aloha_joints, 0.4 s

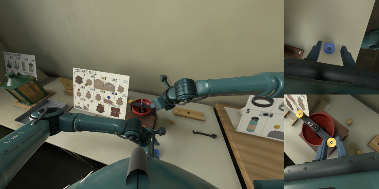R joints 99 45 -106 126 -120 56 57, 447 -81 195, 47 33 -82, 57 -82 0, 24. L joints 63 21 -97 115 -117 56 -5, 277 -78 50, -9 -49 -86, -98 18 0, 53. Torso joints 422. Base. Head -2 41. Camera 113 -2 558, 75 -2 -66, -3 -100 0
[1.106, 0.371, -1.702, 2.008, -2.049, 0.971, -0.081, 0.48, 1.723, 0.787, -1.851, 2.202, -2.095, 0.979, 0.993, 0.22, 0.422, 0.000, 0.000, 0.000, -0.031, 0.719]

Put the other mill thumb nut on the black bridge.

[1.106, 0.371, -1.701, 2.009, -2.050, 0.972, -0.079, 0.48, 1.710, 0.785, -1.855, 2.201, -2.113, 0.976, 1.000, 0.35, 0.422, 0.000, 0.000, 0.000, -0.030, 0.719]
